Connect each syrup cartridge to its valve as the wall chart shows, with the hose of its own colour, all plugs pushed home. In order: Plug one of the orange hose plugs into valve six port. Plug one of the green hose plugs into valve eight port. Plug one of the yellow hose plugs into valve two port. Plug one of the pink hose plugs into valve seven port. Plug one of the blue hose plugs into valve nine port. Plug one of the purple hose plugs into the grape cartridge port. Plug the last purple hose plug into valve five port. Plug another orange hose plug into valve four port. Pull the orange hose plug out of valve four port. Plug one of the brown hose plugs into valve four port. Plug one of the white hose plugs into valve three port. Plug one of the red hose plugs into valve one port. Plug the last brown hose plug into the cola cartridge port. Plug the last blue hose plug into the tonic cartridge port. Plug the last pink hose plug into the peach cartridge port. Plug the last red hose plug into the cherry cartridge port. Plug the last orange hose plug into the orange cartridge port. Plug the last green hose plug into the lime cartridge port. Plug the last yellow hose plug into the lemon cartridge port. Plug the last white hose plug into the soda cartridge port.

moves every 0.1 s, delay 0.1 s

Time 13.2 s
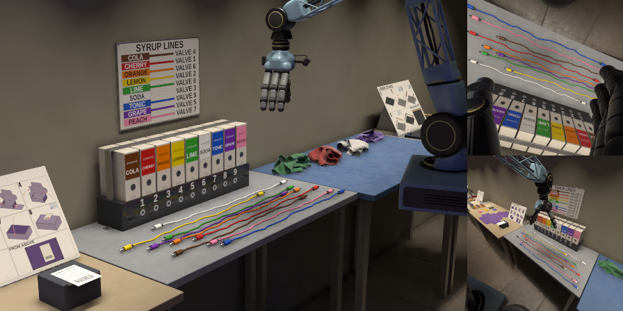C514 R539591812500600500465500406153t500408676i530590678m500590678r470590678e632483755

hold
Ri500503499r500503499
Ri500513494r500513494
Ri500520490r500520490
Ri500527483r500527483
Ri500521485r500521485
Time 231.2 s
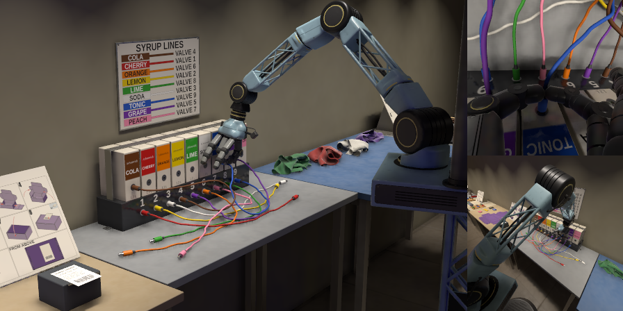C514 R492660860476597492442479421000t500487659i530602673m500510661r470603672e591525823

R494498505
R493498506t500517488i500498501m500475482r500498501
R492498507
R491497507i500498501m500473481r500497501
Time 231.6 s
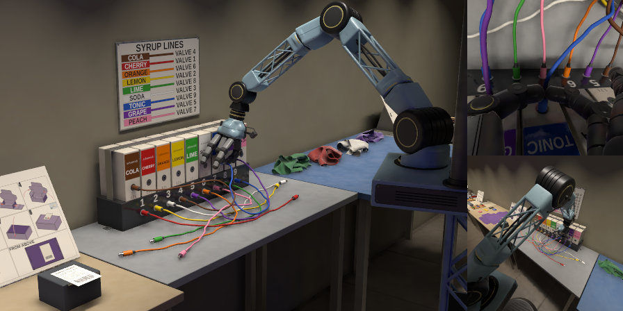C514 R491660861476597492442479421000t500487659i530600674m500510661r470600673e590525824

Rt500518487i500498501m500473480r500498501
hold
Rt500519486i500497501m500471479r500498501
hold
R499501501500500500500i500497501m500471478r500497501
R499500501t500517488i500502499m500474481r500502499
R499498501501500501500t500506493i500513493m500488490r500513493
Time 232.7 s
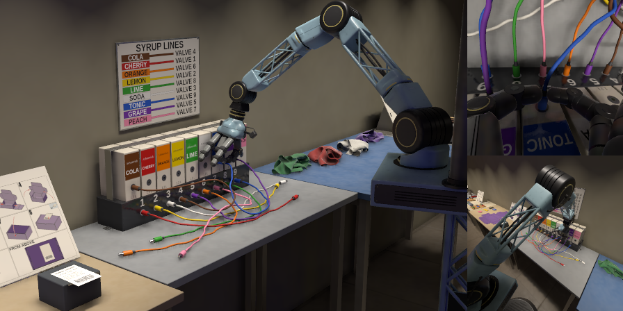C514 R491659861475597493442479421009t500482657i530616664m500515659r470617663e591525823

Rt500498501m500502501r500506495
hold
R501497498
R506486495
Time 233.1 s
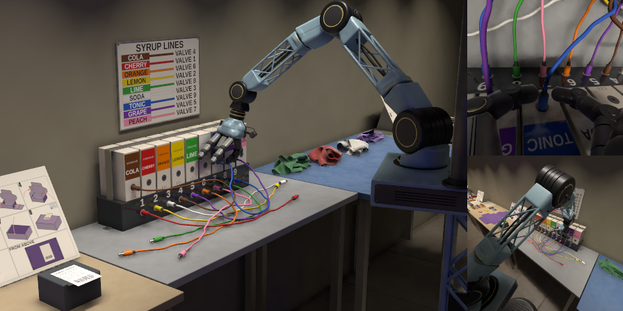C514 R491659861475597493442479421017t500479658i530624657m500519660r470625657e591525823

R512475488
R519473472500496500500
R518478456500491500500
R505488446500484499500
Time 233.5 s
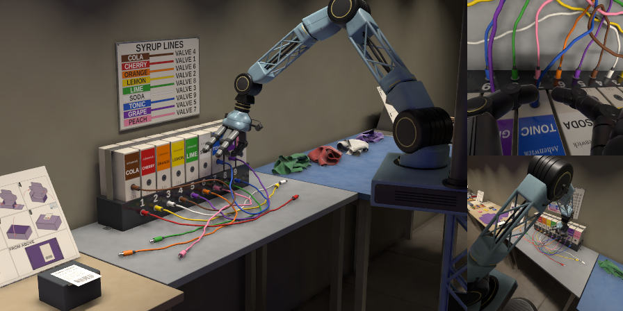C514 R497650853475597492445479419017t500479658i530624657m500519660r470625657e596517818

R490496441501479499500
R481501439501476499500
R481501438501476499500
R481500439501476499500
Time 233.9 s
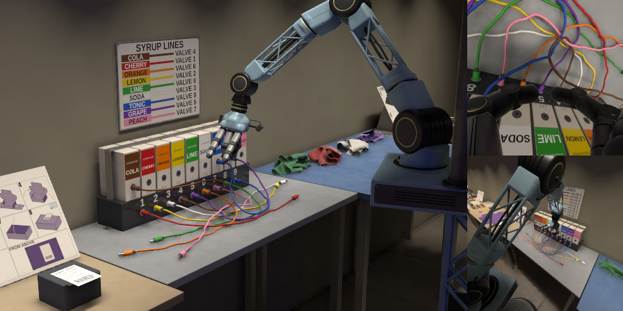C514 R493648828479597487472482406017t500479658i530624657m500519660r470625657e596511812

R481500439501476499500
R481501439501476499500
R482500439501476500500
R482500439500477500500
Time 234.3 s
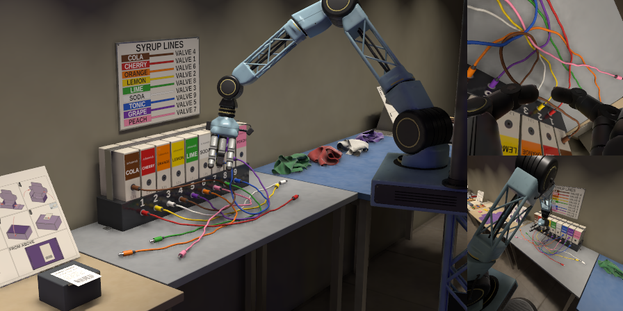C514 R485648802486598483507484402017t500479658i530624657m500519660r470625657e588512807

R481500439501477500500
R481501439501476500500
R481500439501476501500
R481500440501477501500
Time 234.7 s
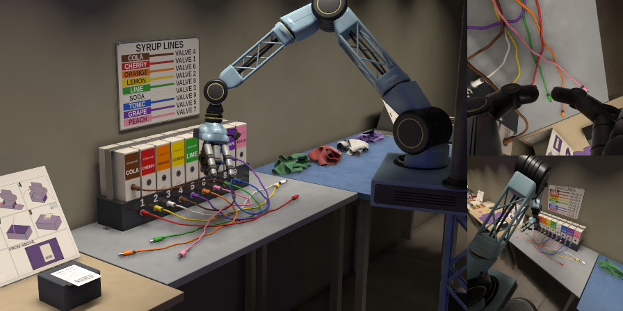C514 R477649776493598481541486410017t500479658i530624657m500519660r470625657e578515802

R481500439501477501500
R481500439501477501500
R482501440501476501500
R481501440501476501500
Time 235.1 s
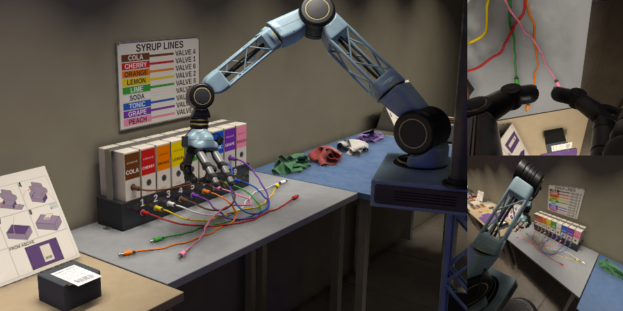C514 R469649750498598481569488429017t500479658i530624657m500519660r470625657e566521795

R482507441501477501500
R484522449500478502500
R488539460500479502500
R492553474500482502500
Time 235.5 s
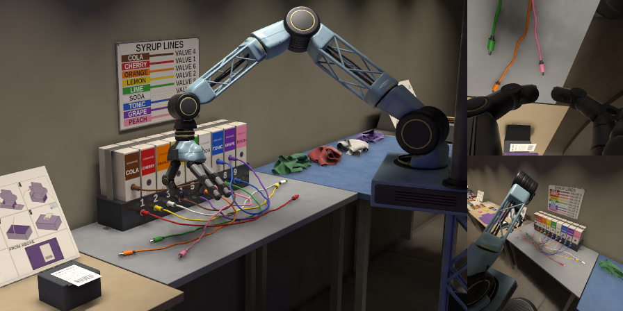C514 R462655727503598483589490457017t500479658i530625657m500519660r470625657e552530786

R495556484500485502500
R498548491500489501500
R498534494500493501500
R499517497
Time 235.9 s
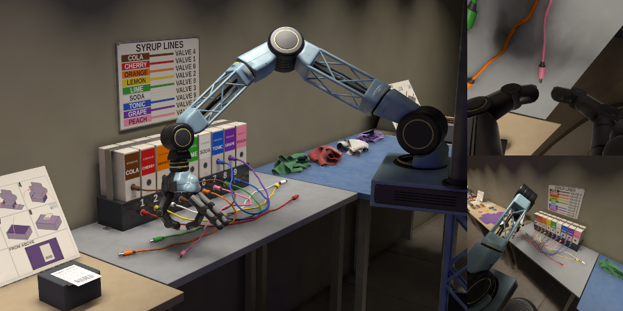C514 R459676720506599484597490476017t500479658i530625657m500519660r470625657e540546783

R501505499500499501500
R501499501
hold
hold
